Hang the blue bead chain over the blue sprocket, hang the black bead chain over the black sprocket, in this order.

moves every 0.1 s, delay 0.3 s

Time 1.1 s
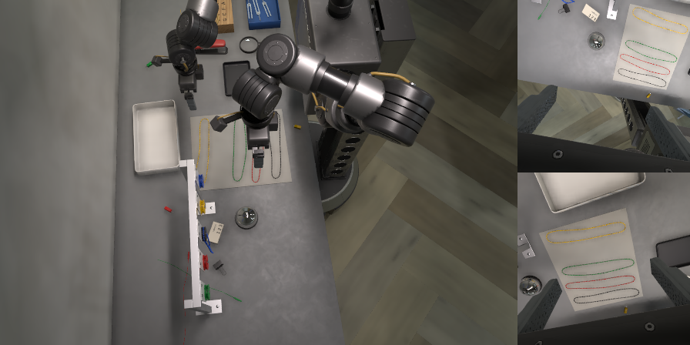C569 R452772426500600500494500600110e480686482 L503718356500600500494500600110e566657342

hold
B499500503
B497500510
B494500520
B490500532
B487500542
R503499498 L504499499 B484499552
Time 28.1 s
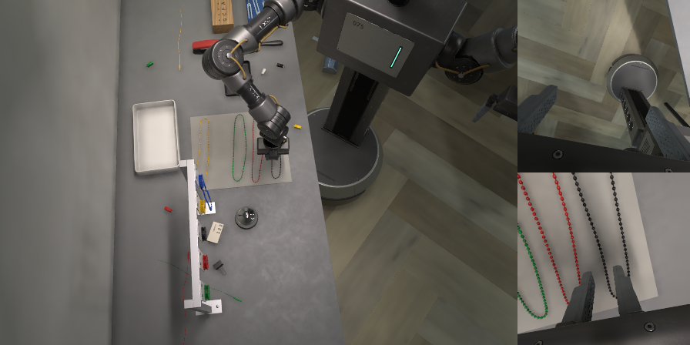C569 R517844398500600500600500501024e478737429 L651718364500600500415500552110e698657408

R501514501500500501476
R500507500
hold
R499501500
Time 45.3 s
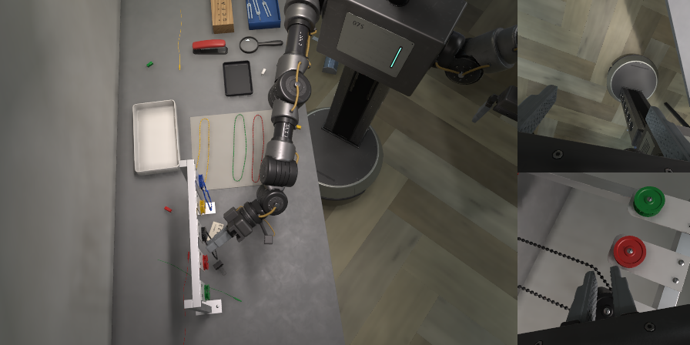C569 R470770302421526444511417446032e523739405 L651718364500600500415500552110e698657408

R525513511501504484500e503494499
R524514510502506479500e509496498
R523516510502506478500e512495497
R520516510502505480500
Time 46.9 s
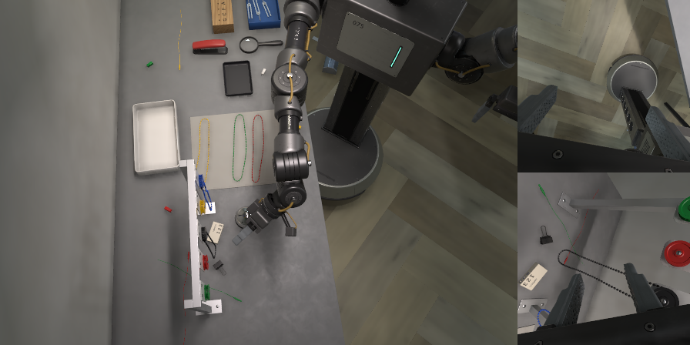C569 R489780310435560454468423445050e524734405 L651718364500600500415500552110e699657408

hold
hold
hold
hold
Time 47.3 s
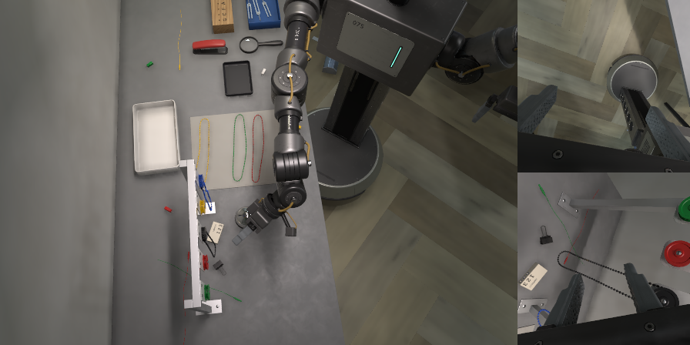C569 R489780310435560454468423445050e524734405 L651718364500600500415500552110e699657408

R500500500
hold
hold
hold
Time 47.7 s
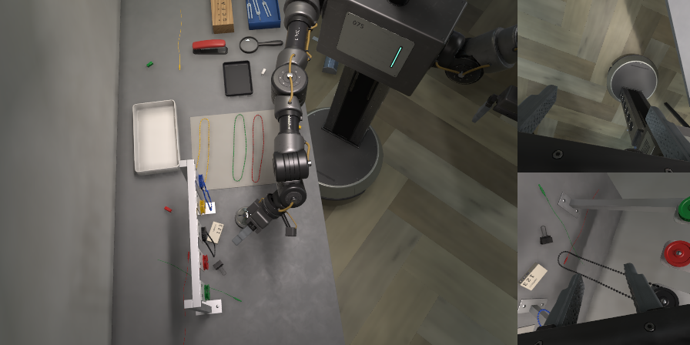C569 R489780310435560454468423445050e524734405 L651718364500600500415500552110e699657408

hold
hold
hold
hold
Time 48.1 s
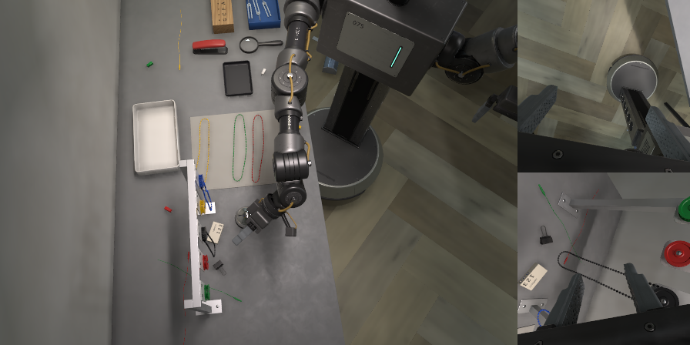C569 R489780310435560454468423445050e525734405 L651718364500600500415500552110e699657408

done
